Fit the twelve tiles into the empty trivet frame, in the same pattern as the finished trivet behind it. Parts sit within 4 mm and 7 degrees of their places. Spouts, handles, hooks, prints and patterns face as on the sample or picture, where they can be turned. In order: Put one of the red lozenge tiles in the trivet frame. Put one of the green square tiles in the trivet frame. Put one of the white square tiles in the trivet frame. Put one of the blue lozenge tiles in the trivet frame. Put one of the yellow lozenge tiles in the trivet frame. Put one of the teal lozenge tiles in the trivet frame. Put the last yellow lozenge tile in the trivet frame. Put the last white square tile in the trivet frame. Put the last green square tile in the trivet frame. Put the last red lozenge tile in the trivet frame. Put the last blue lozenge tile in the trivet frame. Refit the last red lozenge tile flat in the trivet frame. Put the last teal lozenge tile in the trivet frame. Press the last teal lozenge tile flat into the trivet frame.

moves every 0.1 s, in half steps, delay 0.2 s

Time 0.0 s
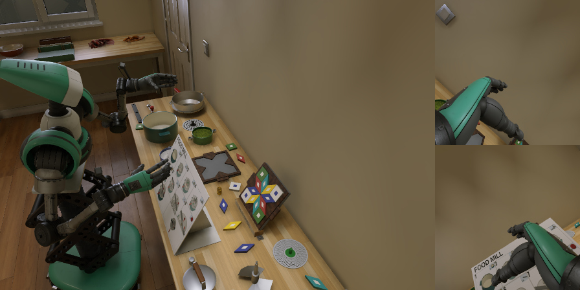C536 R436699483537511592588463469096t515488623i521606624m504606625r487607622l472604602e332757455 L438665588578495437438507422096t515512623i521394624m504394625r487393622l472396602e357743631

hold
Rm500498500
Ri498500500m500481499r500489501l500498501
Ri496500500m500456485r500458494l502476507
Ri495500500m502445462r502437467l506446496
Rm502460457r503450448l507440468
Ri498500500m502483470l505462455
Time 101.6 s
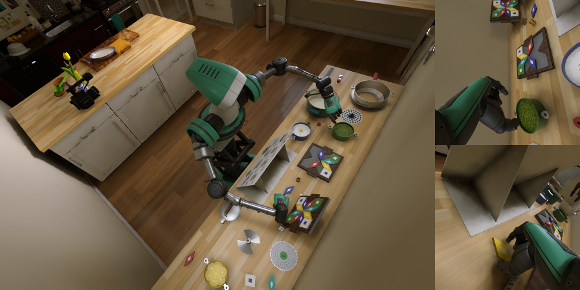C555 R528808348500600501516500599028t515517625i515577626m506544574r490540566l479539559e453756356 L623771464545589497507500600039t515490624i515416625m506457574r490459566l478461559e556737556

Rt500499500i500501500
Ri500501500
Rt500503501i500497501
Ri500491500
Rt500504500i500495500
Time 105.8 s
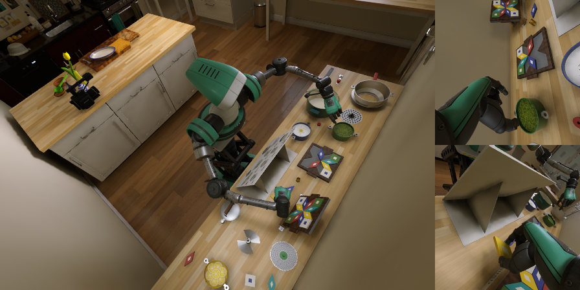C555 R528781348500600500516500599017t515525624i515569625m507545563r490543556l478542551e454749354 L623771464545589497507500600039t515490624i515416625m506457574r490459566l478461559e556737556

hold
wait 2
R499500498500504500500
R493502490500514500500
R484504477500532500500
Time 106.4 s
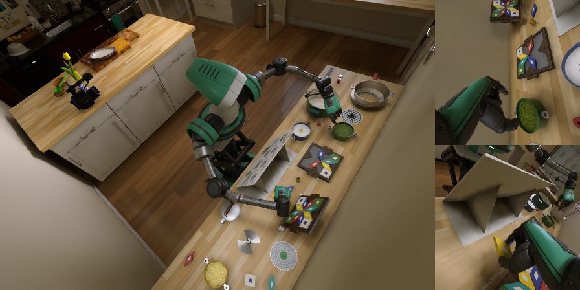C555 R528780348500600500516500599017t515525624i515569625m507545563r490543556l478542551e455749354 L623771464545589497507500600039t515490624i515416625m506457574r490459566l478461559e556737556

R474508462500550500500e448522491
R467510447500564500500e433530494
R459508436500578500500e420530496
R454502428500588500500e408524499
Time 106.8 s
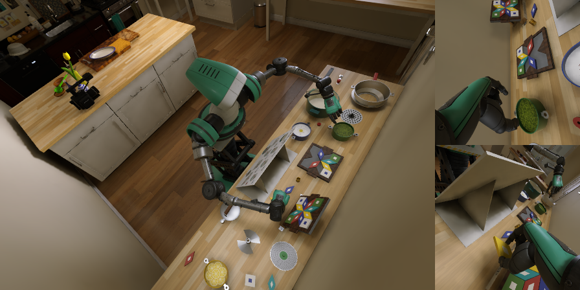C555 R525781343499600500541500591017t515525624i515569625m507545563r490543556l478542551e448751353 L623771464545589497507500600039t515490624i515416625m506457574r490459566l478461559e556737556

R450496423500596500500e403516503
R446490420500598500500e405508506
R446482420499596498500e414500508
R449474424499592498500e426490509
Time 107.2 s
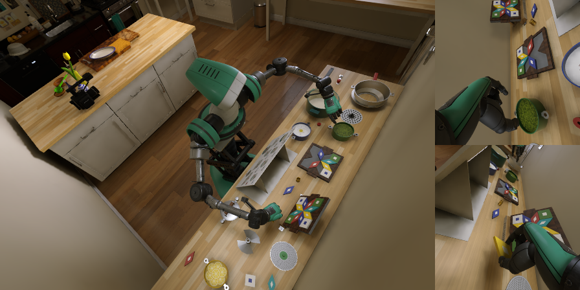C555 R516781327499600501587500549017t515525624i515569625m507545563r490543556l478542551e431756353 L623771464545589497507500600039t515490624i515416625m506457574r490459566l478461559e556737556

R452468429500586500500e441484506
R455462434500578500500e455480504
R459460439500572500500e469482501
R463454445500564500500e481482501
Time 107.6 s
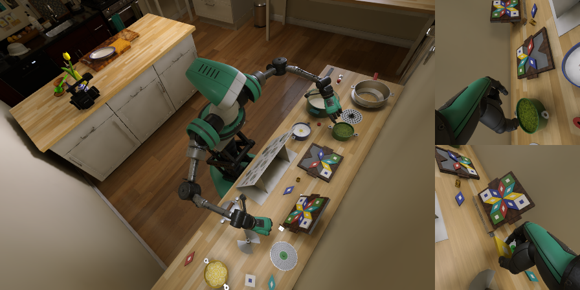C555 R505776312500600501599500488017t515525624i515569625m507545563r490543556l478542551e415754354 L623771464545589497507500600039t515490624i515416625m506457574r490459566l478461559e556737556

R466456453500554500500e492486498
R473458463498544501500
R479470473498532501500
R490480485498518501500
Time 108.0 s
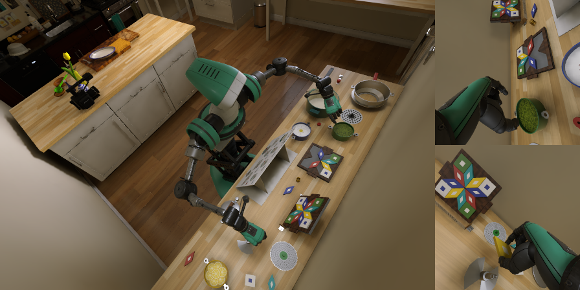C555 R498767301500600501585500447017t515525624i515569625m507545563r490543556l478542551e411751354 L623770464545589497507500600039t515490624i515416625m506457574r490459566l478461559e556737556

R496492493
hold
R498500501500500500500
hold
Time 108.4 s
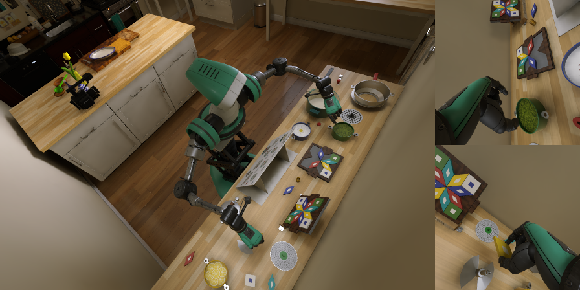C555 R496764298500600500578500438017t515525624i515569625m507545563r490543556l478542551e411749354 L623771464545589497507500600039t515490624i515416625m506457574r490459566l478461559e556737556

R501498502
R506498506500504500500
R511500509500510500500
R517500515500516500500
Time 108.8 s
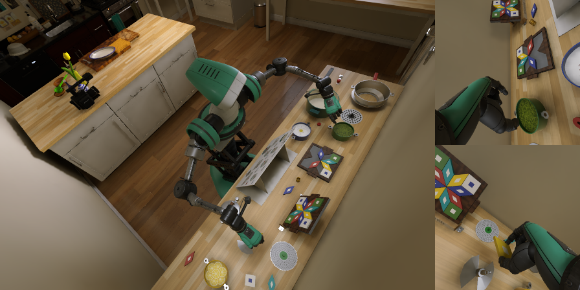C555 R496764298500600500578500438017t515525624i515569625m507545563r490543556l478542551e411749354 L623770464545589497507500600039t515490624i515416625m506457574r490459566l478461559e556737556

R525500519500522500500
R533500524500530500500
R539502529500534500500
R541504533500536500500
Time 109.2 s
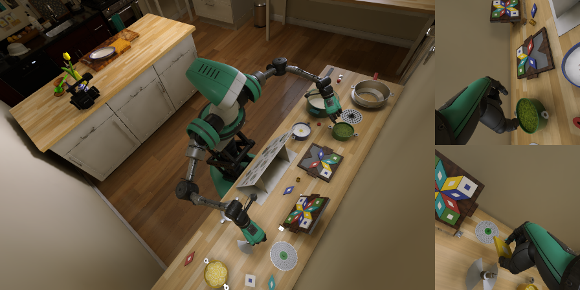C555 R500764301500600500569500428017t515525624i515569625m507545563r490543556l478542551e413750353 L623770464545589497507500600039t515490624i515416625m506457574r490459566l478461559e556737556

R542504534500538500500
R541504533500540500500
R541504533500540500500
R541506533500538500500
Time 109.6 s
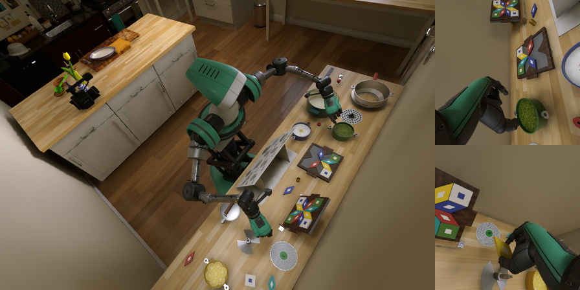C555 R508765308500600500548500412017t515525624i515569625m507545563r490543556l478542551e422753352 L623771464545589497507500600039t515490624i515416625m506457574r490459566l478461559e556737556

R544506533500538500500
R543508531501540502500
R541508533501540502500
R541510533500538500500
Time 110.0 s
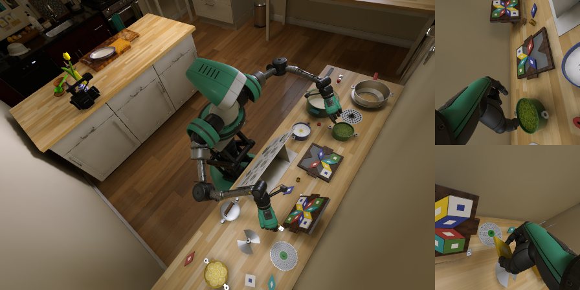C555 R517766314500600500522500402017t515525624i515569625m507545563r490543556l478542551e434756353 L623770464545589497507500600039t515490624i515416625m506457574r490459566l478461559e556737556

R540512531500536500500
R535514527500532500500e549488508
R527516523500528500500e527466494
R516516513500522500500e509462489
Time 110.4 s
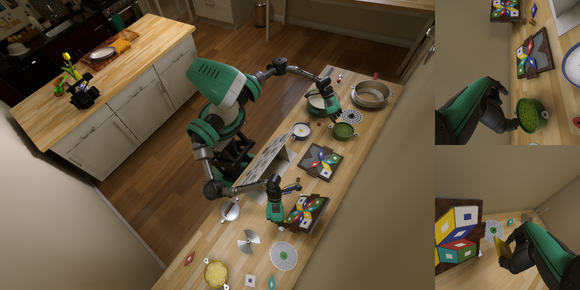C555 R525769321500600501495501400017t515525624i515569625m507545563r490543556l478542551e449757355 L623771464545589497507500600039t515490624i515416625m506457574r490459566l478461559e556737556

R506514506500516500500e504474492
R501506502e502488496
Re499496498
hold
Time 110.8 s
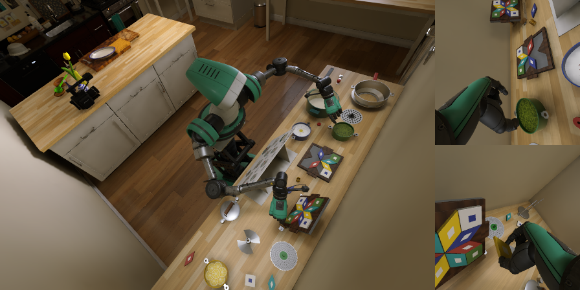C555 R529772323500600500481500402017t515525624i515569625m507545563r490543556l478542551e453751354 L623770464545589497507500600039t515490624i515416625m506457574r490459566l478461559e556737556

hold
hold
B499504500
B499510500
B498518500
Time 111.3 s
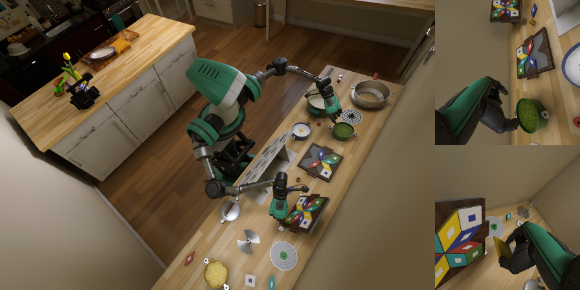C555 R529772323500600500481500402017t515525624i515569625m507545563r490543556l478542551e452751354 L623770464545589497507500600039t515490624i515416625m506457574r490459566l478461559e556737556

B497525500
B495531500
R503498505500502500500 B495537500
B494543500
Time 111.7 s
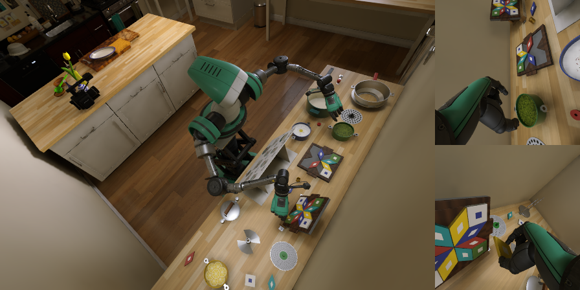C555 R532772328500600501481501402017t515525624i515569625m507545563r490543556l478542551e456751359 L626770469545589497507500600039t515490624i515416625m506457574r490459566l478461559e559737561

B494548499
L502502503 B493552499
B492555500
B492558500
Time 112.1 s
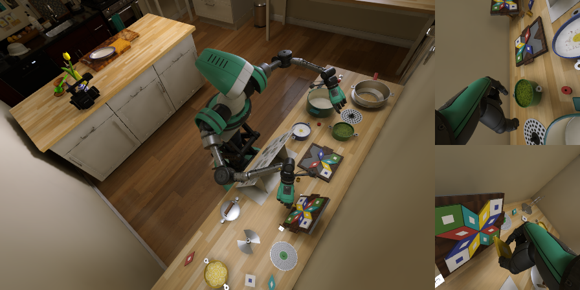C555 R540772343500600501480501402017t515525624i515569625m507545563r490543556l478542551e465751374 L635770484545589497507500600039t515490624i515416625m506457574r490459566l478461559e568737576

B492560500
R498498501 B492561500
B491561500
B492559500
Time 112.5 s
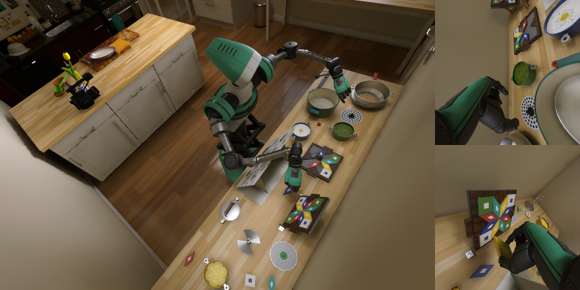C555 R553772364500600501480501402017t515525624i515569625m507545563r490543556l478542551e477751394 L647770504545589497507500600039t515490624i515416625m506457574r490459566l478461559e580737596

B492558500
B493555500
B493552499
B494547500
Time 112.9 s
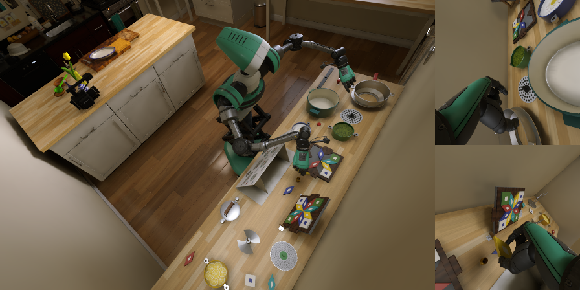C555 R565772385500600500480500402017t515525624i515569625m507545563r490543556l478542551e490751416 L660771526545589497507500600039t515490624i515416625m506457574r490459566l478461559e593737617

B494543500
B495537500
B495531500
B497524500
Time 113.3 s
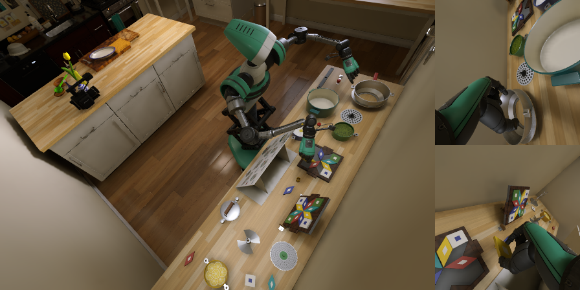C555 R576772403500600500480500402017t515525624i515569625m507545563r490543556l478542551e500751433 L671771543545589497507500600039t515490624i515416625m506457574r490459566l478461559e603737634

B498517500
B499510500
hold
hold
